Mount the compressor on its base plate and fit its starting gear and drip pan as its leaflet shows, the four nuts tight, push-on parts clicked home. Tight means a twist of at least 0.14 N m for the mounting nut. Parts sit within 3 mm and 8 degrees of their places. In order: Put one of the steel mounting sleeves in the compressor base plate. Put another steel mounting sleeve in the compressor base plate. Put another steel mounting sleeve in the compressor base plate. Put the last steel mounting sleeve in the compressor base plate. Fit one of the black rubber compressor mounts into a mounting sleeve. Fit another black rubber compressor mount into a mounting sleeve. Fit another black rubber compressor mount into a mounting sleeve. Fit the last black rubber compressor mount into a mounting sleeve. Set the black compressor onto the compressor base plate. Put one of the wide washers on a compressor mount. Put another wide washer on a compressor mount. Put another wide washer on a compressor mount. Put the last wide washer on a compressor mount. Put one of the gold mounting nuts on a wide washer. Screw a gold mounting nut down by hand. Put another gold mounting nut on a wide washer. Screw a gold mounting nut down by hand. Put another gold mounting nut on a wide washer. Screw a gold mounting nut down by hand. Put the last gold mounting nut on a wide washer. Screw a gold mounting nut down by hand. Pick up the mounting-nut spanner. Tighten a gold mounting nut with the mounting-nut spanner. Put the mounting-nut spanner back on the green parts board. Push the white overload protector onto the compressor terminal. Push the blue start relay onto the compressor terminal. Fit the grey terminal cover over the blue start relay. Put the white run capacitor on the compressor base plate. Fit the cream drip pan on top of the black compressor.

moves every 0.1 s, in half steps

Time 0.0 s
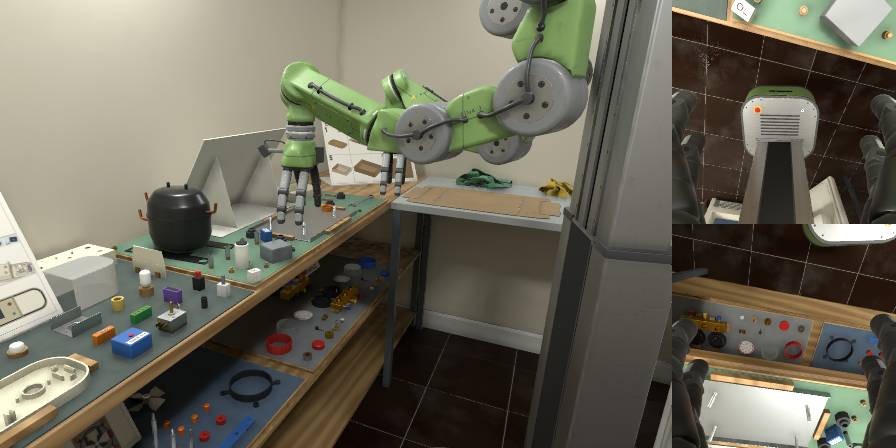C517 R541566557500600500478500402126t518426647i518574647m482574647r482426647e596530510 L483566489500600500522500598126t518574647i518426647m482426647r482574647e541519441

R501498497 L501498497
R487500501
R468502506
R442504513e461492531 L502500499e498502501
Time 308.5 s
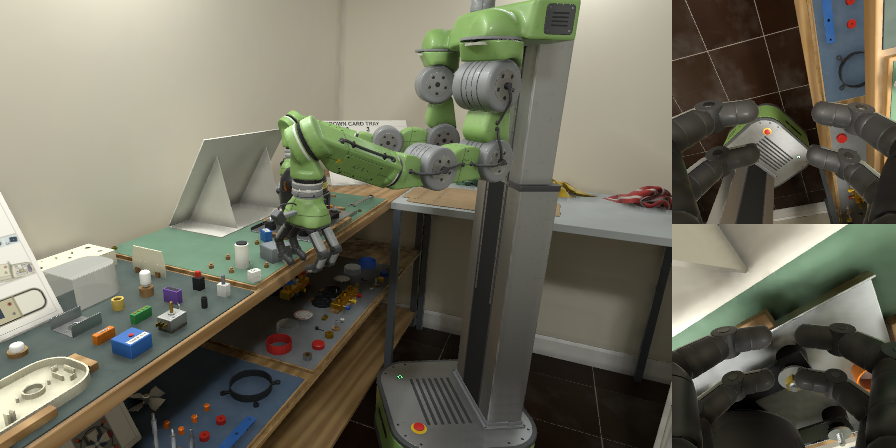C517 R470597620506600492581500558014t518485631i518515631m482516630r482485630e544544623 L487590466499600502423498564035t518526631i518475631m482474631r482525630e553543503

R542498472
R539496500
R509498531
R478502543
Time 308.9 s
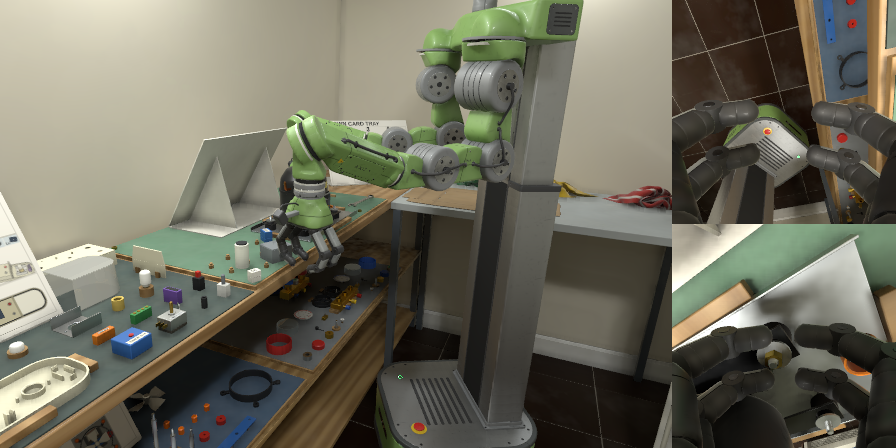C517 R477596618506599491581500558014t518485631i518515631m482516631r482483631e549545622 L489589465498600502423497564035t518526631i518475631m482474631r482525630e554543503

R460502529
R469502499
R498498470
R527496457
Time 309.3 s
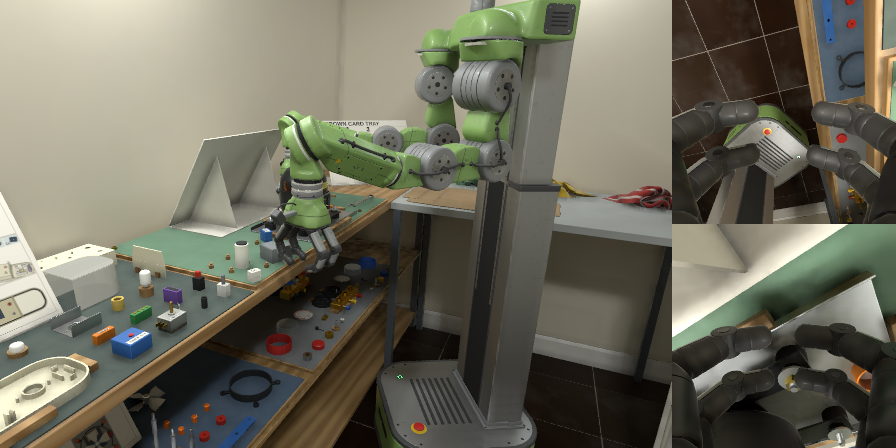C517 R470597620506600492581499558014t518485631i518515631m482516631r482485630e544544623 L487590466499600502423498564035t518526631i518475631m482474631r482525630e553543503

R542496472
R538496501
R508500532
R478502543
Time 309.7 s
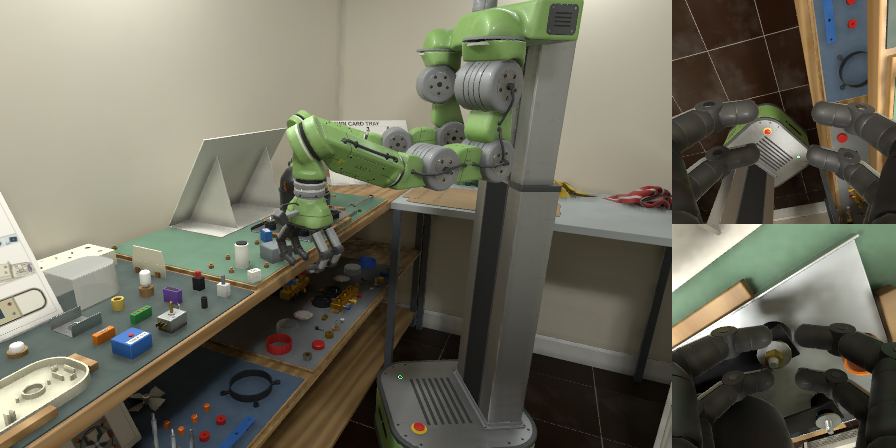C517 R477596618506599491581500558014t518485631i518515631m482516631r482483631e549545622 L489589465498600502423497564035t518526631i518475631m482474631r482525630e554543503

R462502528
R469502499
R498498470
R523496459
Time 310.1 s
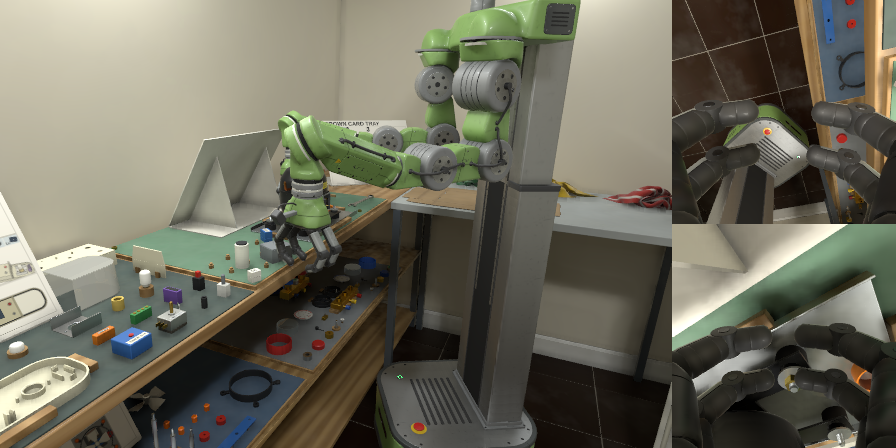C517 R471597620506600492581499558014t518485631i518515631m482516631r482485630e544545623 L487590466499600502423498564035t518526631i518475631m482474631r482525630e553543503

R527496477
R512496508
R502500519
hold
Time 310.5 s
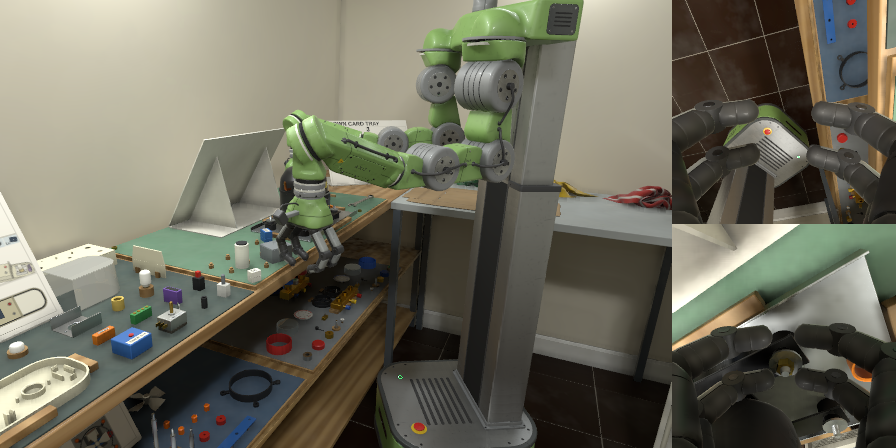C517 R474596619506599492581500558014t518485631i518515631m482516631r482485630e546545622 L488589465498600502423497564035t518526631i518475631m482474631r482525630e554543503

hold
hold
hold
hold
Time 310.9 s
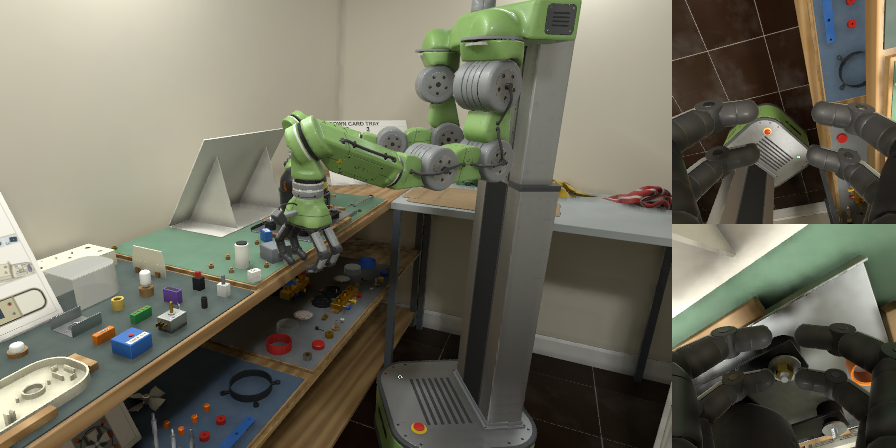C517 R474596619506599492581500558014t518485631i518515631m482515631r482485630e546545623 L488590466499600502423498564035t518526631i518475631m482474631r482525630e554543503

R504498498
hold
hold
hold
hold
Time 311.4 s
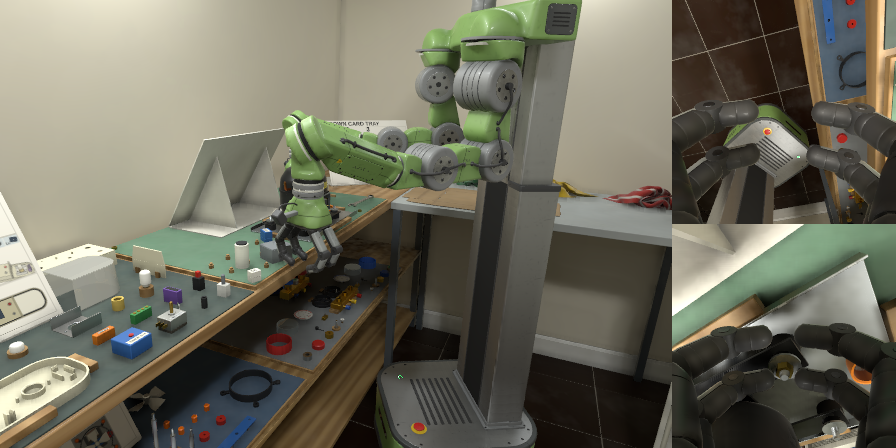C517 R474596619506599492581500558014t518485631i518515631m482515631r482485630e546545622 L488590466499600502423498564035t518526631i518475631m482474631r482525630e554543503

R488500508
R478500510
R495500489
R521500469
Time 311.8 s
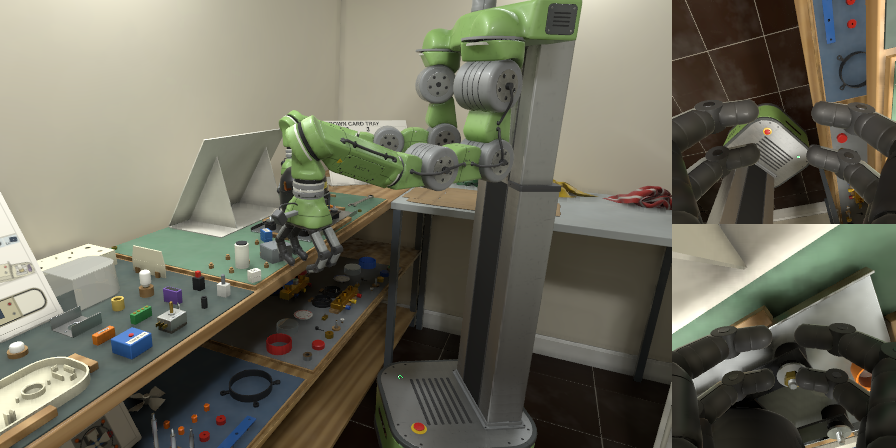C517 R471597620506600492581500558014t518485631i518515631m482518631r482485630e544545623 L488590466499600502423498564035t518526631i518475631m482474631r482525630e554543503

R537498475
R535498504m500496499
R509498531
R480500544
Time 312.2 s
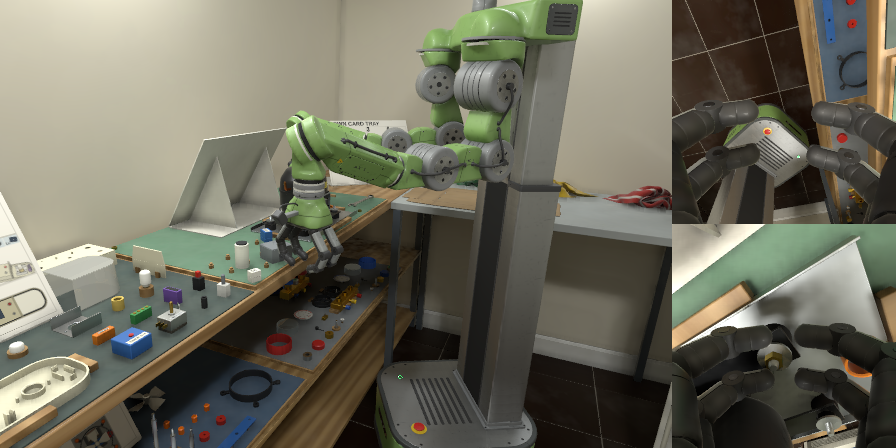C517 R477597618506599491581500558014t518485631i518515631m482515631r482484631e549546622 L488589465499600502423497564035t518526631i518475631m482474631r482525630e554543503

R461500531500502500500m500501500r500501500
R467502500m500501500
R496500471
R525498458
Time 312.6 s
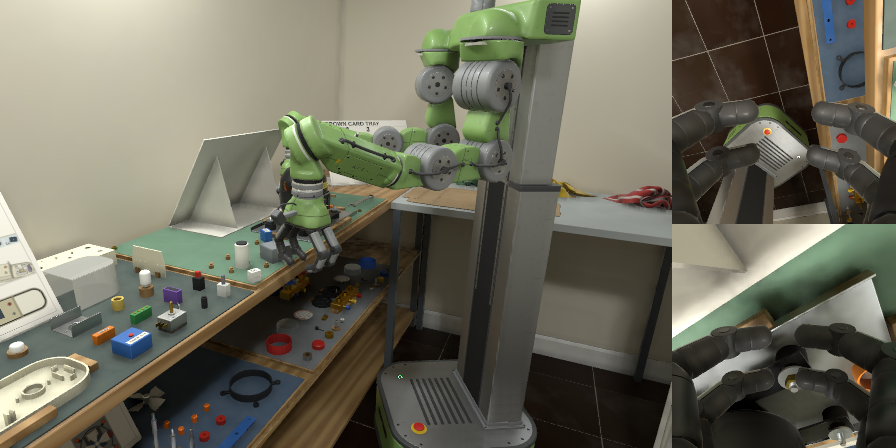C517 R471597620506599491582500557014t518485631i518515631m482518631r482484631e544545623 L487590466499600502423498564035t518526631i518475631m482474631r482525630e553543503

R541496475
R537496503m500495499
R508498532m500498500
R479500542m500499500
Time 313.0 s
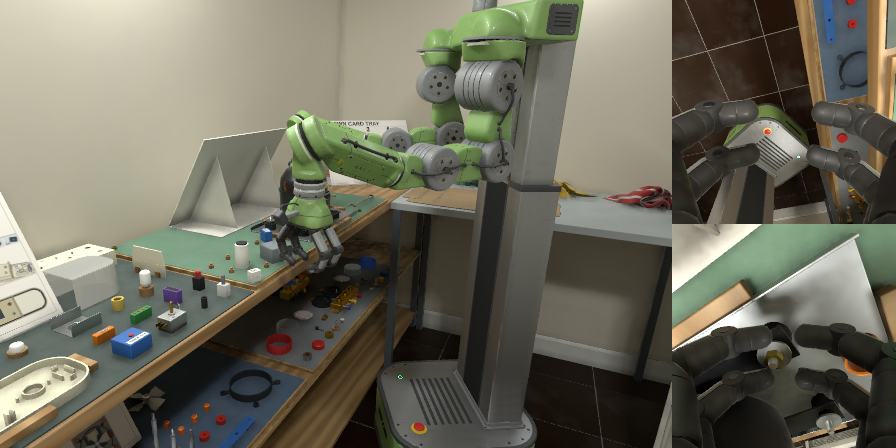C517 R477596618506599490582501558014t518485631i518515631m482515631r482485631e549546623 L488589465498600502423497564035t518526631i518475631m482474631r482525630e554543503

R475502527
R481502511
R493504494
hold
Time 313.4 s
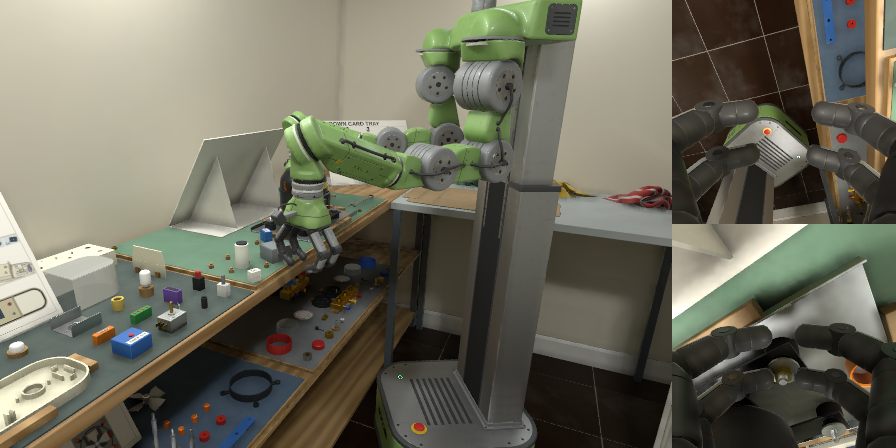C517 R473597620506599491582500557014t518485631i518515631m482515631r482484631e546545623 L487590466499600502423498564035t518526631i518475631m482474631r482525630e553543503

hold
hold
hold
hold
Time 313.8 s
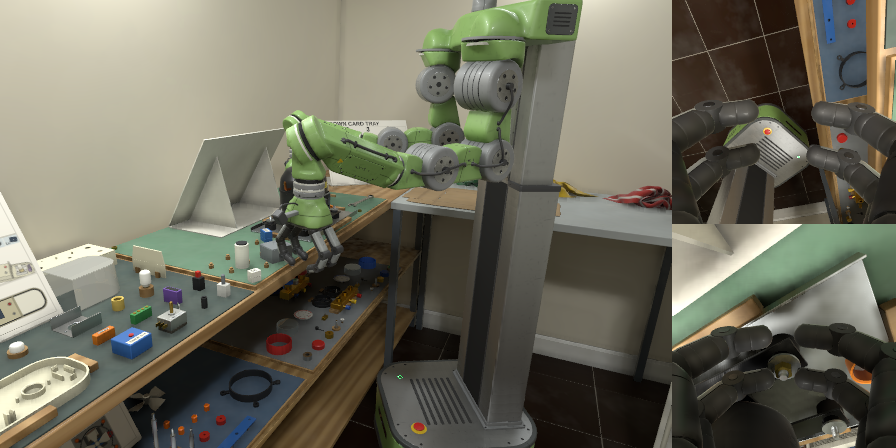C517 R474596619506599491582500557014t518485631i518515631m482515631r482484631e546545623 L488589466498600502423497564035t518526631i518475631m482474631r482525630e554543503

R499502503
R499502503
hold
hold
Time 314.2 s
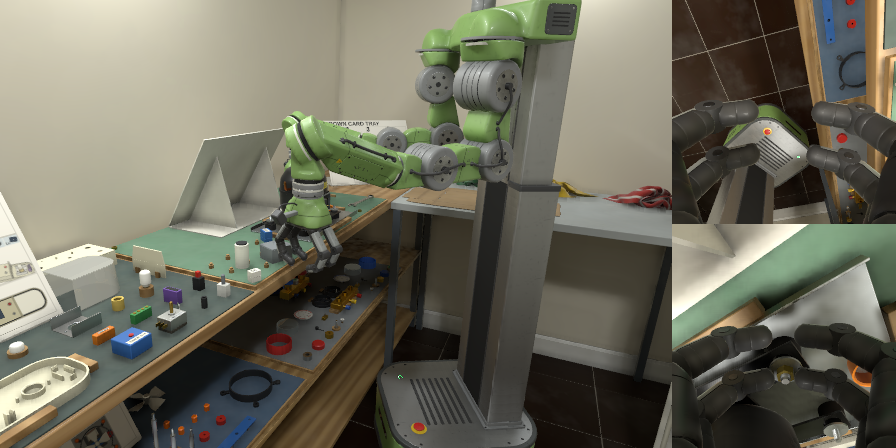C517 R473597619506599491582500557014t518485631i518515631m482515631r482484631e546546623 L488590466499600502423498564035t518526631i518475631m482474631r482525630e554543503

hold
R504482509500502500500
R510468522500506500500e501494506
R527466545501518497500e514506511 Le497500499
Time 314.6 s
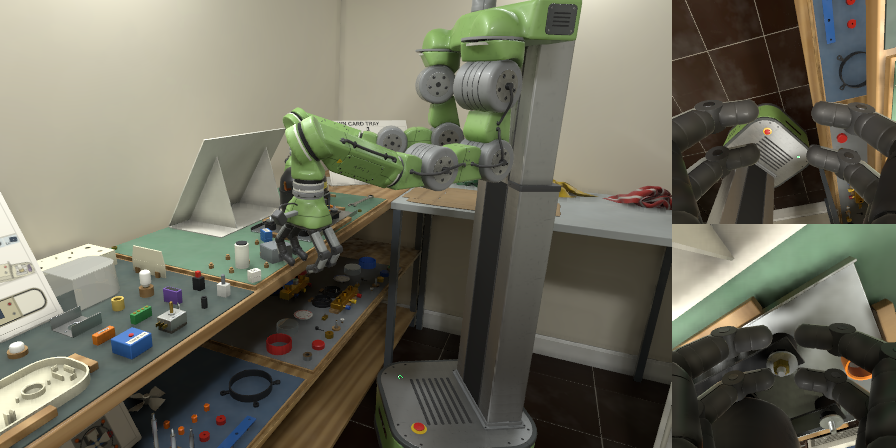C517 R474594621506599491583500556014t518485631i518515631m482515631r482485631e547545623 L488590466499600502423497564035t518526631i518475631m482474631r482525630e554543503

R543474571503530497500e527500516
R533478593504534498500
R514484605504534498500
R492492609505532498500
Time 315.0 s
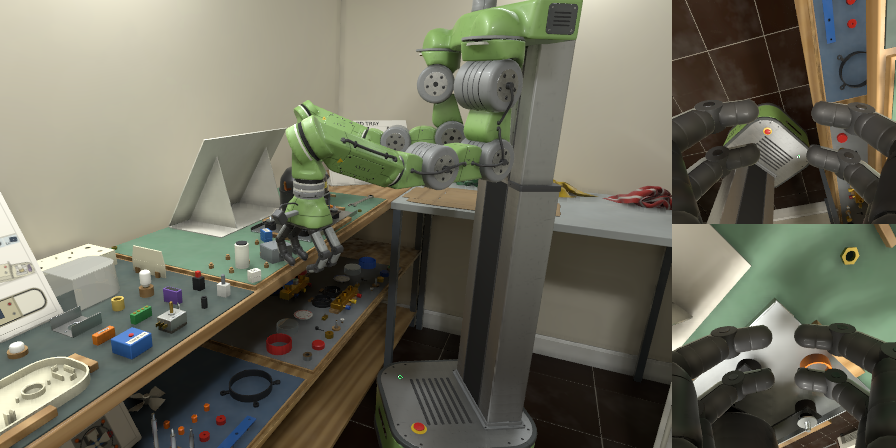C517 R480589639505600491593499536014t518485631i518515631m482515631r482485631e550544628 L488589466499600502423497564035t518526631i518475631m482474631r482525630e554543503

R473494606506530499500
R461494603506530499500
R453488600507534501500
R444476591508540503500
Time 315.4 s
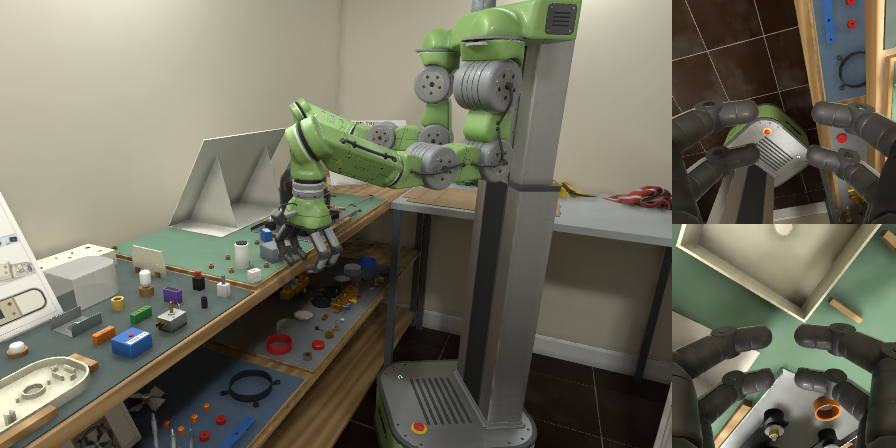C517 R472588661504600494599497513014t518485631i518515631m482515631r482485631e540542637 L488590466499600502423498564035t518526631i518475631m482474631r482525630e554543503

R436466582510548502500
R427456566510556502500
R424450552509560505500
R438454532507552506500
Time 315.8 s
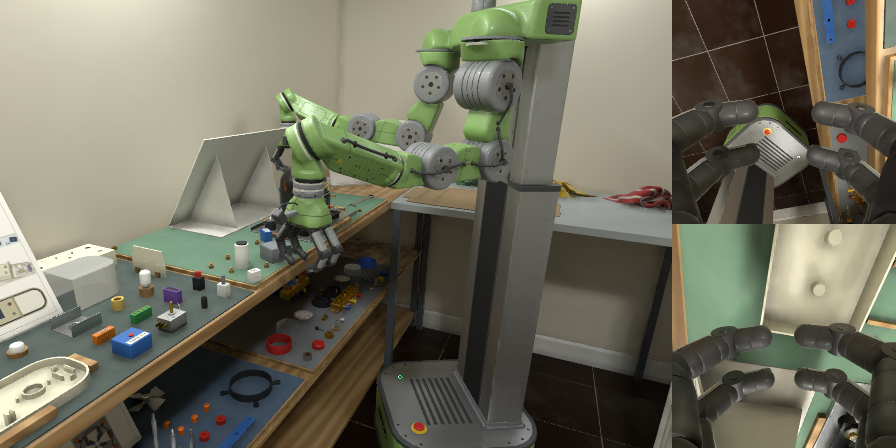C517 R457580675502600498597498474014t518485631i518515631m482515631r482485631e524535646 L488589466499600502423498564035t518526631i518475631m482474631r482525630e554543503

R455462518504538505500
R477478508503520503500
R495490502
hold
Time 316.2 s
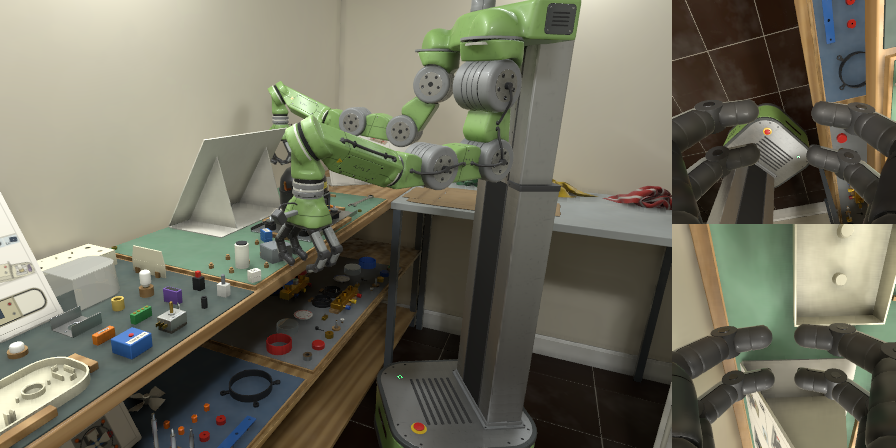C517 R451575678501600500591499458014t518485631i518515631m482515631r482485631e519531648 L488589466499600502423498564035t518526631i518475631m482474631r482525630e554543503

hold
hold
R502492499 L500492500
R502480499e499482498 L502480499e497484499
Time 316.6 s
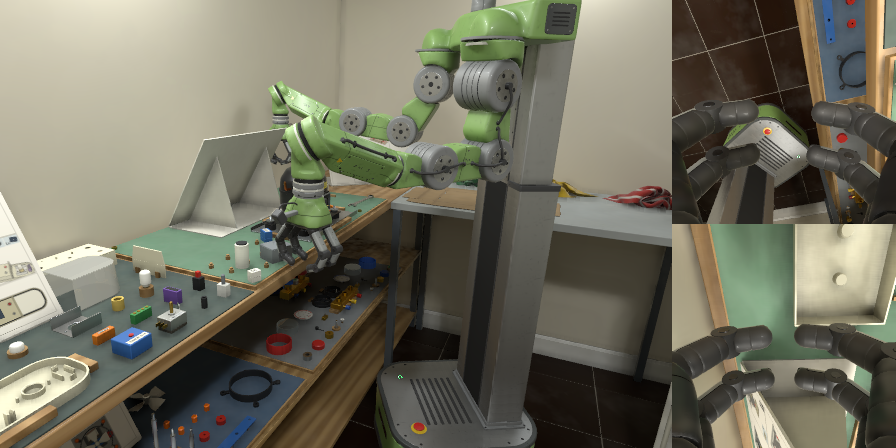C517 R451574678500600500591500458014t518485631i518515631m482515631r482485631e519531648 L488589466499600502423498564035t518526631i518475631m482474631r482525630e554543503

R502466499e499468498 L502468499e497472499
R504454498e497458499 L504458498e497462499
R504450498e498454501 L504452500e497456499
R502450499e498454501 L502450499e497454499
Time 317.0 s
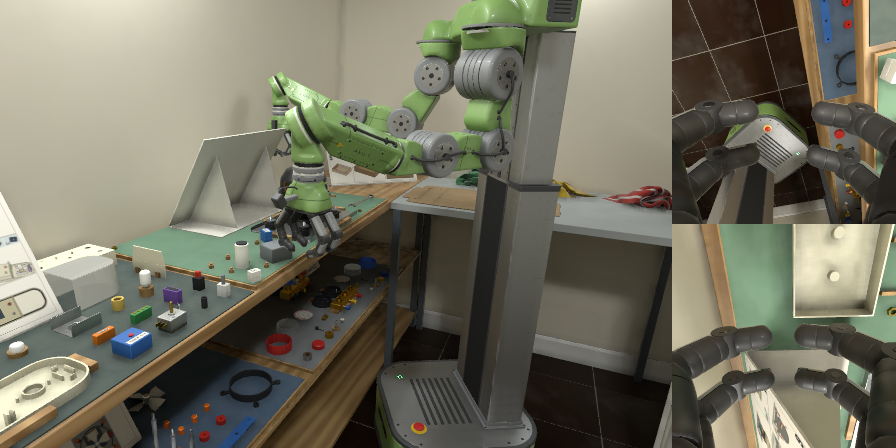C517 R451566678500600500591500458014t518485631i518515631m482515631r482485631e519523648 L488580466499600502423498564035t518526631i518475631m482474631r482525630e554535503

R502456499e498456501 L502456499e497456499
R502456499e498456501 L502456499e497456499
R502454499e498456501 L503456501e497456499
R504452498e498456501 L503454501e497456499
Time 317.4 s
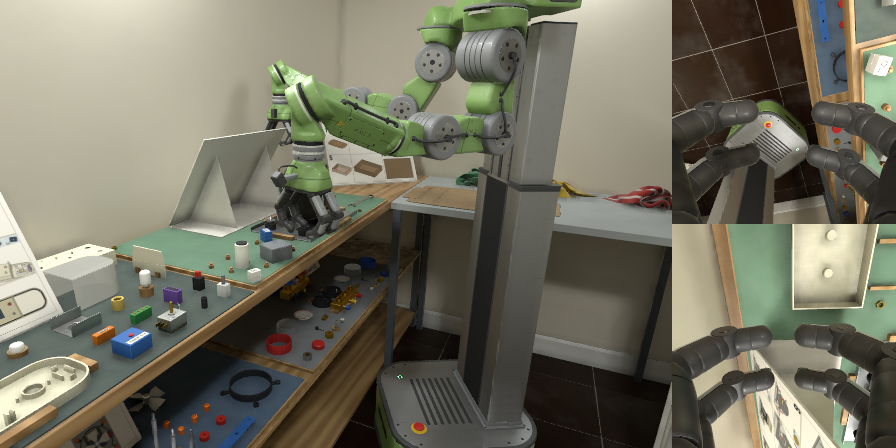C517 R451556678500600500591500458014t518485631i518515631m482515631r482485631e519514648 L488571466499600502423498564035t518526631i518475631m482474631r482525630e553525503

R504454498e500456500 L503456501e497458499
R504456498e498456501 L502456499e497458499
R502458499e498458501 L502458499e497458499
R502460499e498460501 L502460499e497458499
